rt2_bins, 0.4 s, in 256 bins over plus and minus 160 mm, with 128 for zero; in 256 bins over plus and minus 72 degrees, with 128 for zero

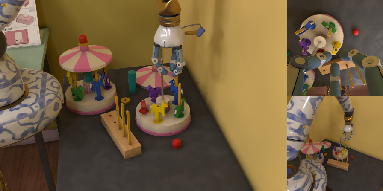R 565 -15 225, 1 0 -100, -56 -83 0, 18, tips 0 -16 147, 16 9 147, -14 8 147. Base. Camera 339 -945 759, 12 83 -55, 98 -18 -4

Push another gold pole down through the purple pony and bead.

0 60 116 113 128 129 166 216 128 128 128 127 127 128 128 128 128 128 128 128
